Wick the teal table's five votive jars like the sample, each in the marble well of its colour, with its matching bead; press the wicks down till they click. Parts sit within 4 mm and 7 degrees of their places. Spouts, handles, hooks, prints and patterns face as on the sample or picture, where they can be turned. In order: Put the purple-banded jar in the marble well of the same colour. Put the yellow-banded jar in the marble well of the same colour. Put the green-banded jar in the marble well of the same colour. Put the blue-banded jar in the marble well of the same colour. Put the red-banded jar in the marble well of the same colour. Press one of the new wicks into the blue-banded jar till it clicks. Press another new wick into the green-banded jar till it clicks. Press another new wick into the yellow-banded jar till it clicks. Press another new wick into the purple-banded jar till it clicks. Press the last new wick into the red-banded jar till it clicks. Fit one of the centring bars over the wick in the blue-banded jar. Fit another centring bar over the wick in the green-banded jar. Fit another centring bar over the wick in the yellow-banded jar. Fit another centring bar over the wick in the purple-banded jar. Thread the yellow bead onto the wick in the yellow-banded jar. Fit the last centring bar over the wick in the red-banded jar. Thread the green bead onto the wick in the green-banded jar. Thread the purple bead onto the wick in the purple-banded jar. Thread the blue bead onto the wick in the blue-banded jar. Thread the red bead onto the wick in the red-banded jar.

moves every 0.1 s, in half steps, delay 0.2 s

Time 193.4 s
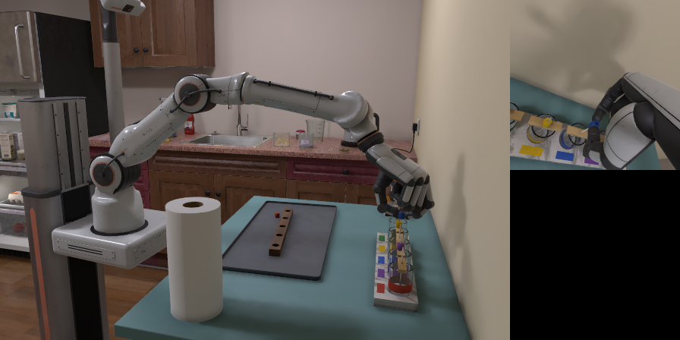C513 R589589497500600499584500446001t525550654i526581657m509564589r486560580l469560572e460514541

hold
R497512500
R497526500
R497530500
R497522500
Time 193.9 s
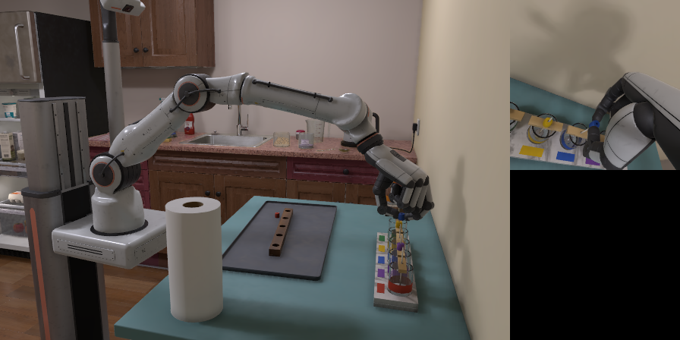C513 R589591498500600499585499447001t525550654i526581657m509564589r486560580l469560572e459513541

R496524501
R497528500
R497530500
R497528500t500504499i500496498r500501500
R497516500t500501499i500499499
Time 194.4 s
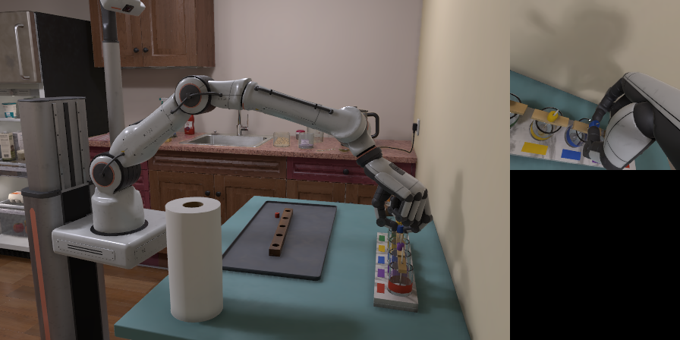C513 R589598498500600499585499447001t525550654i526581657m509564589r486560580l469560572e460514541

Rt500499500i500501500r500499500
R497496500t500499500i500501500r500499500
Rt500498500i500502500
Rt500498500i500502500
R497490500t500494500i499507500m500499502r500500502l500499502
R497470500t500496500m500499508r500499503
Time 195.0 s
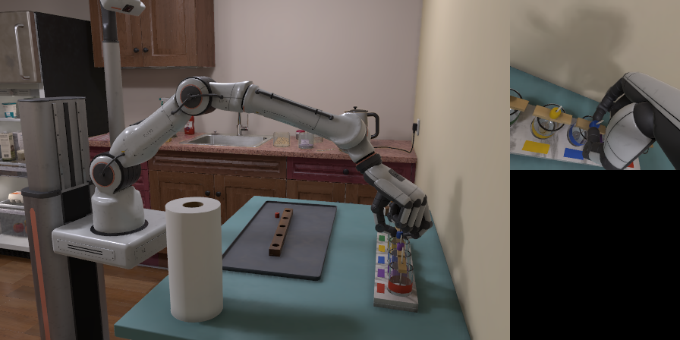C513 R589601498500600499585499447005t524548654i526584657m509564589r486560580l469560572e461515541

R497448503500498500500m500497511r500498508l501497507
R487440516500492500500i500501500m500498510l501498504
R474450535500484500500m500500507l501498507
R455472564500470500500m500500503r499500503l501499506
R437494590501456502500m500501503r499500503
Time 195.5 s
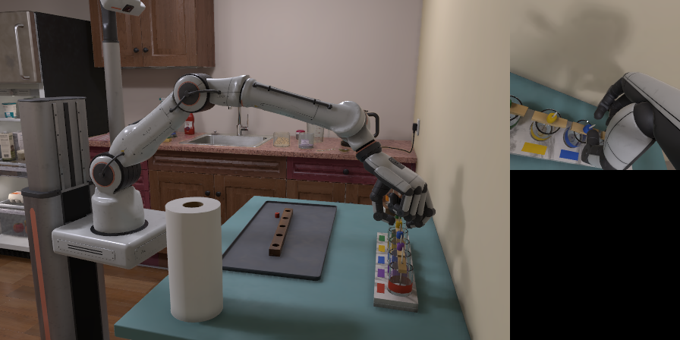C513 R588593499501600499586499449011t524543654i525590657m509561600r486558587l469557578e459512542

R427514600501448502500r500500503
R428522597501444502500r500500503l500500501
R431524595503444500500l500500501
R437522590504446502500r500500502
R437522590504444502500
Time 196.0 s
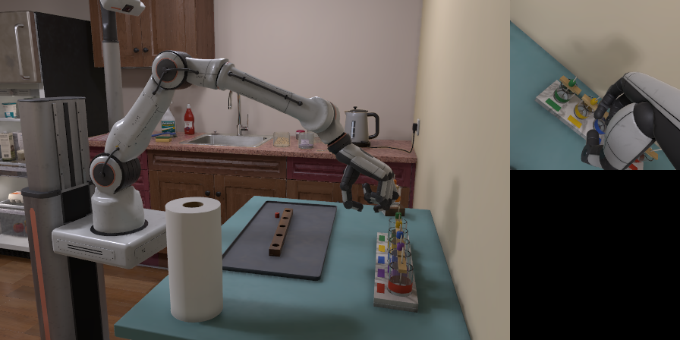C513 R571593524501600497600499491011t524543654i525590657m509562605r486557592l470555584e440495549

R437522590504442502500
R434524592504438502500
R433524595504438502500
R432524599504436502500
R429526602503434503500
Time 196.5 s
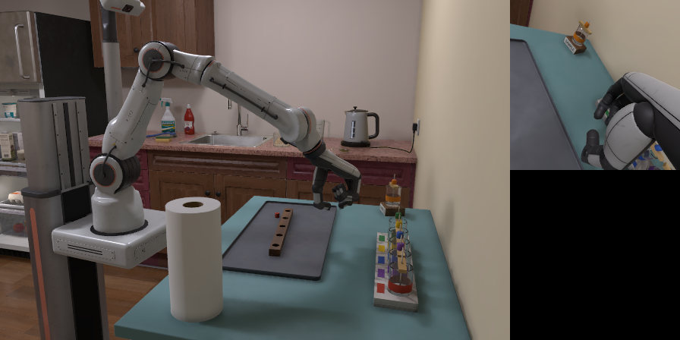C513 R556599546502600497592500539011t524543654i525590657m509562605r486557594l470555585e434492552

R427526603503434503500
R426526604504438505500
R426526604504442505500
R427528603503444503500
R432526596503452503500
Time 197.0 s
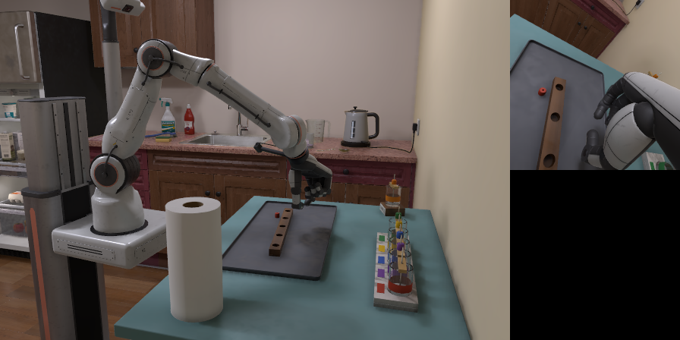C513 R537606574502600497554501584011t524543654i525590657m509562605r486557594l470555585e432490556

R446526576503466503500
R463522549504478502500
R481512521
R495502504503498503500
hold
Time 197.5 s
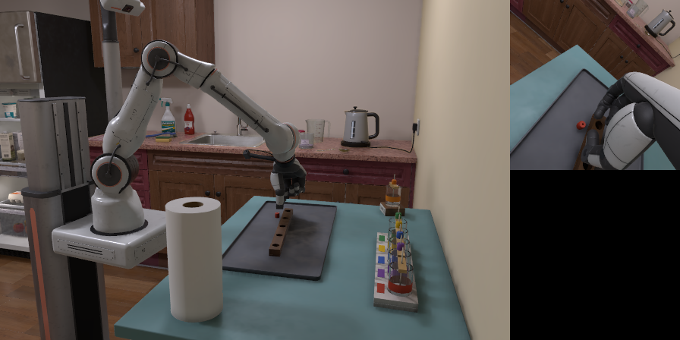C513 R521613597502600498518501598011t524543654i525590657m509562605r486557594l470555585e433491562

hold
R493516501
R487534500
R489540499
R494534500t500502501i500497500
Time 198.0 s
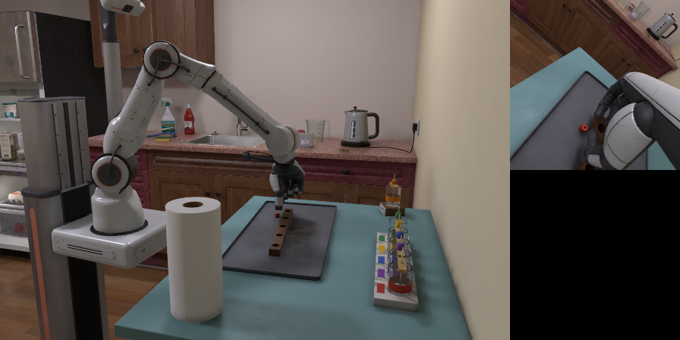C513 R521615597501600499518501598011t524543654i525590657m509562605r486557594l470555585e435491562

R497520500t500505501i500494500
hold
Rt500504500i501495500
Ri501494500
Rt500503500
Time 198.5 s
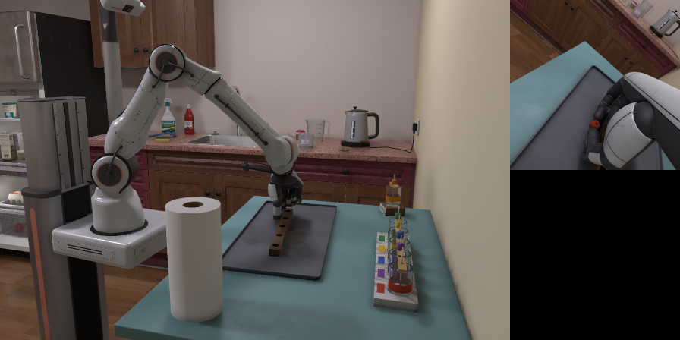C513 R520622597500600499518501598005t524547655i525586657m509562605r486557594l470555585e438493562

Rt500499499i500499499
R497500497t500502498i500498498m500500498r500500498l501500498
Rt501504497i501496497m500500495r500500496l501500496
Rt501505498i501495498r500500496
R499494498t501505498i501495498m500500495r500500496l501501496
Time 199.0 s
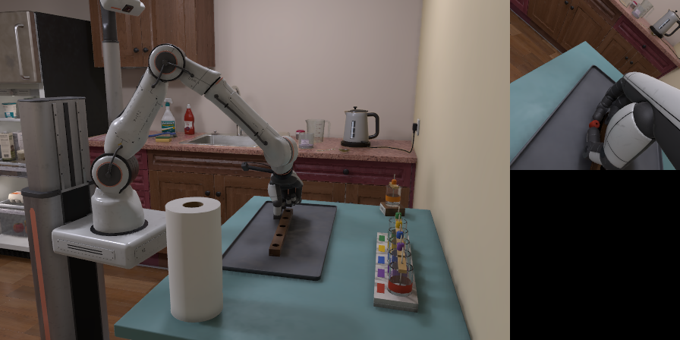C513 R520622597501600499518501598002t524548655i526583656m509562604r486557593l470555584e438493562

R502476493500506500500m500500496r500500496l501501496
R506456482500512500500t501505498i500495498m500500496r500501496
R517444455502520499500m500500496r500501496l500501497
R528444427500526500500m500500496r500501496l500501497
R537452407500534500500m500500496r499501496l500501497
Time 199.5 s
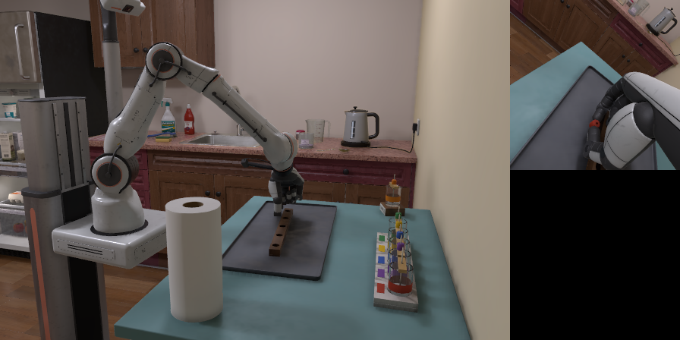C513 R521618595501600499522501598001t524550654i526581656m509562597r486557586l470557578e435491561

R543460393500540500500i501495498m500501496r499501497l500501497
R545470389500542500500
R545476389497542500500m500502498r500502498l500501498
R547478388497544500500
R547478388499546498500
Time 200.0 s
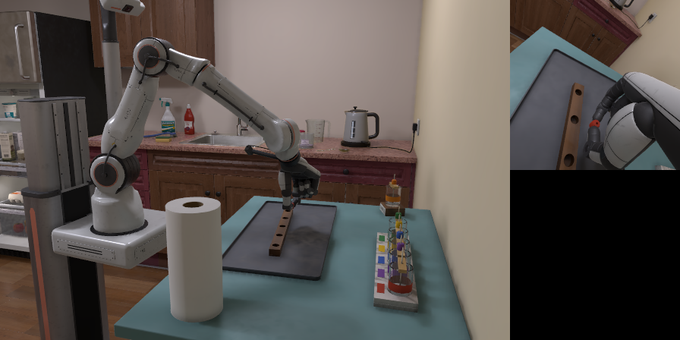C513 R531606571501600500552499585001t524550654i526581656m509563590r486559581l469558573e430489555

R545480386499548498500
R545480386497550500500
R547480385497550500500
R548478386496550498500
R547480388496550498500
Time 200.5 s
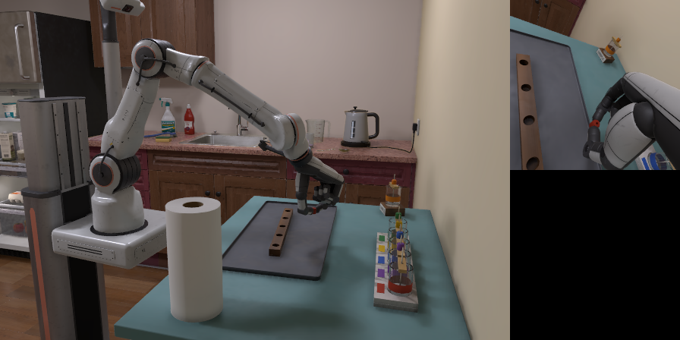C513 R544601540500600500583500555002t524550654i526581656m509564589r486560580l469559572e432491548

R545478389496550498500
R547478388496550498500
R548478389496548498500
R547480388496546498500
R548480389496544498500
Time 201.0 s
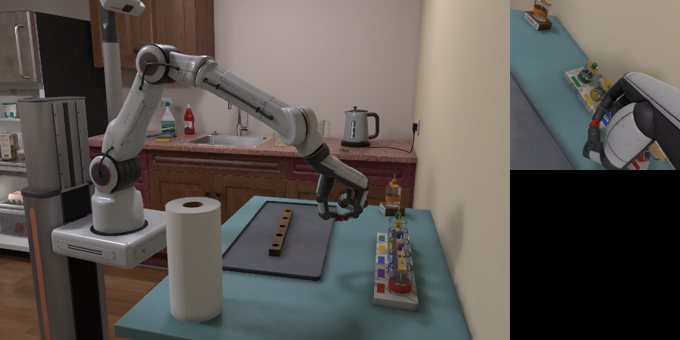C513 R557595510499600500599501512002t524550654i526581656m509564589r486560580l469559572e437495541

R548478386496542498500
R547480391496540498500
R546480393496538498500
R543484399496532498500
R534494422496524498500
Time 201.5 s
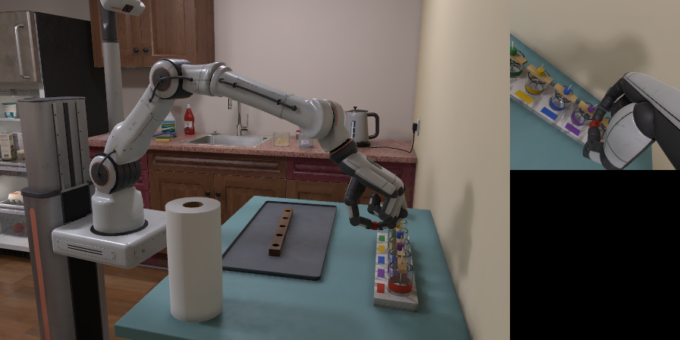C513 R570590479499600500596501472002t524550654i526581656m509564589r486560580l469559572e448505532

R521504451496514498500
R511504475496506498500
hold
hold
R500500503499500498500
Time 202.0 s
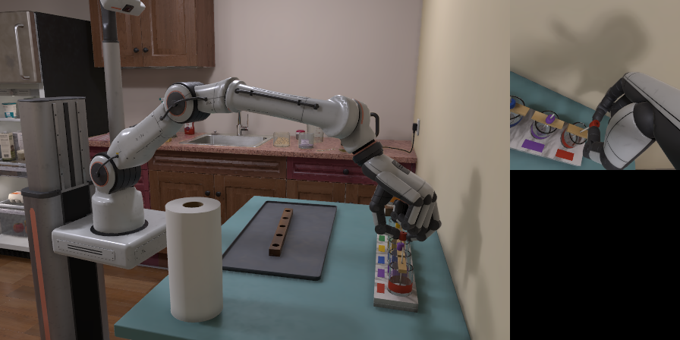C513 R578588461500600500589500454002t524550654i526581656m509564589r486560580l469559572e457518524

hold
R498502501
R498512501
R498524501
R498528501
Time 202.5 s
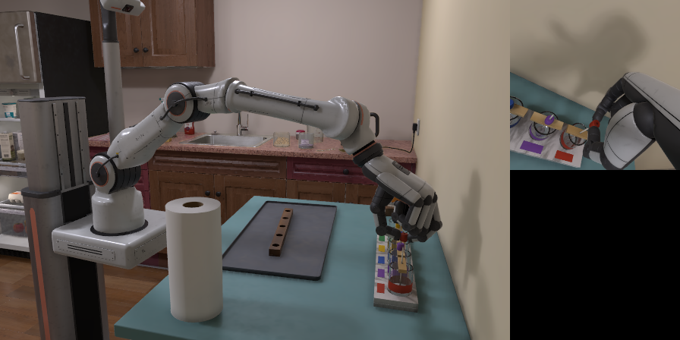C513 R578589461500600499589499454002t524550654i526581656m509564589r486560580l469559572e456518525

R497526503
R497524500
R497526500
R497530500
R498530501t501504499i501496498
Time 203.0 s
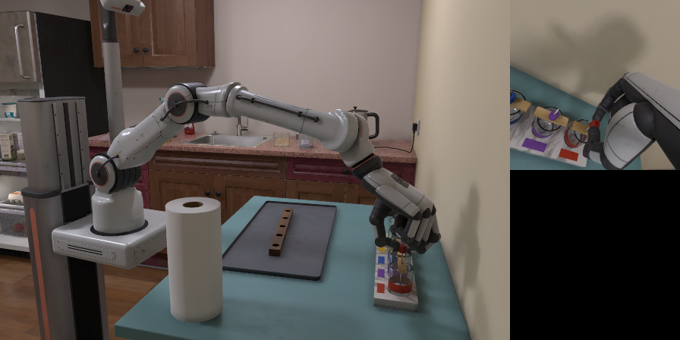C513 R578597461500600499589499454002t524550654i526581656m509564589r486560580l469559572e457519524

R498514501t500501500i500499500
Rt500499500i500501500
R497496500t500499500
Rt500498500i500502500
R497496500t500498500i499502500
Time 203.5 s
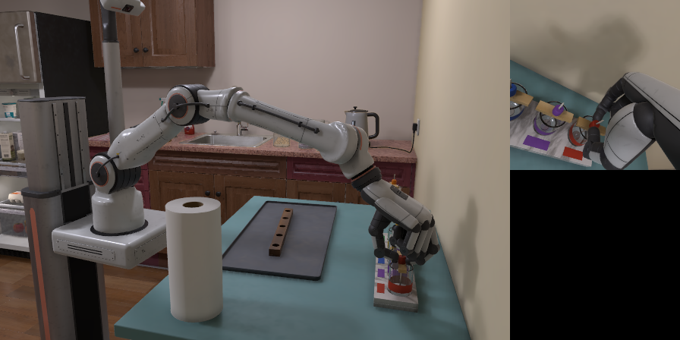C513 R578602461500600499589499454003t524549654i526582657m509564589r486560580l469559572e458520524

R498492501t500495500i499506500m500499502r500499502l500499502
R498476501t500496500m500499508r500496504
R498454501t500498500m500499508r500498508l501497507
R495426504m500500509r500499506l501498505
R495408512i500501500m500499507r500500504l501497505
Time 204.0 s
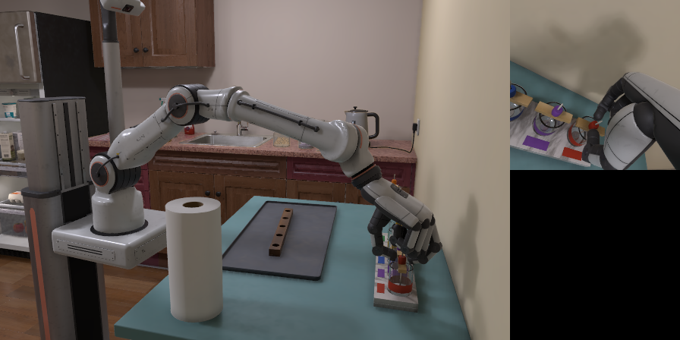C513 R578600461500600499589499454010t524544654i525588656m509563593r486558582l469558574e457519524

R490406535m500500503r500500503l501498504
R485408557m500500503r500500503
R478422576m500500503r500500503l501500502
R477438582r500500503l500501502
R481452574r500500503
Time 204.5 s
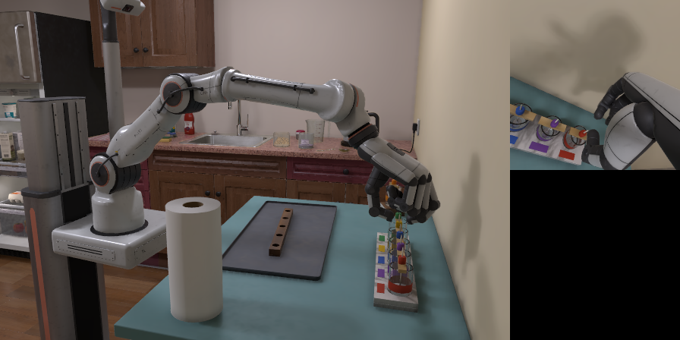C513 R576577468501600499589498454011t524544654i525590657m509563602r486557590l470554582e453511529

R484466553l500501502
R490482529
hold
hold
R497500500
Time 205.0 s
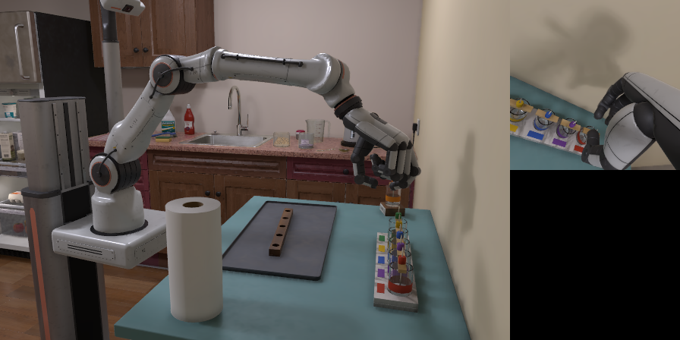C513 R572566484501600498589498454011t524544654i525590657m509562605r486557594l470555585e445501538

hold
hold
hold
hold
hold
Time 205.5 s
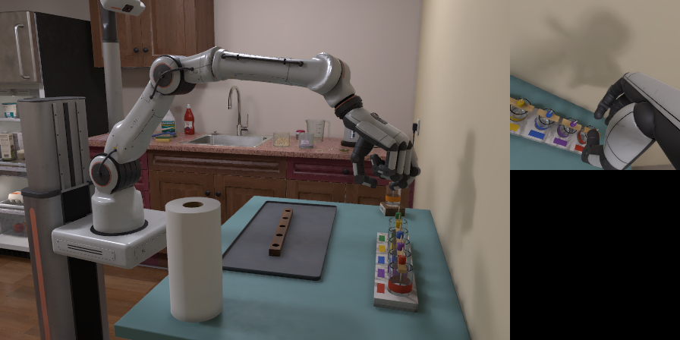C513 R572566484500600499589499454011t524544654i525590657m509562605r486557594l470555585e445501538

hold
hold
hold
hold
hold
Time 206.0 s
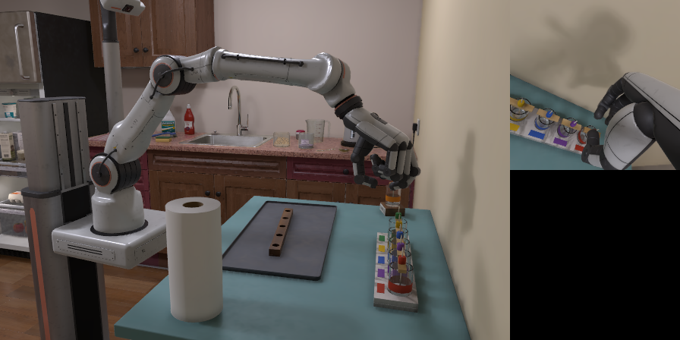C513 R572566484500600499589499454011t524544654i525590657m509562605r486557594l470555585e445501538

done
